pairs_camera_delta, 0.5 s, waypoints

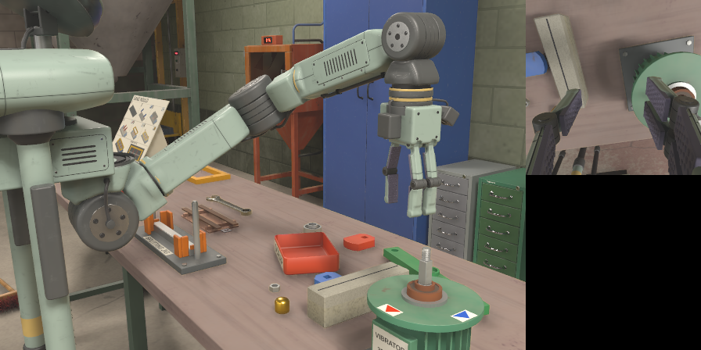R 223 37 842, 2 97 23, 38 21 -90, 64. Base. Camera 469, -2 -97 -23

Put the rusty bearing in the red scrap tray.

position x=-1 y=+30 z=-104 rotation rx=-0.2 ry=+0.3 rz=-0.2 | base forward=-1 left=+0 turn_left=+0.0
